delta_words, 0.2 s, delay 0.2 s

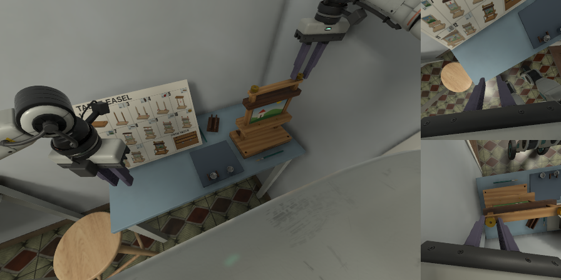R 324 316 539, 0 100 0, -99 0 -11, 33. L -248 425 180, 0 100 0, 100 0 1, 30. Base. Head -23 53. Camera 1351, 0 80 61, 100 0 0

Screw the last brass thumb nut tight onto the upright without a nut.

R right 0 cw 2 close 33 B500500500
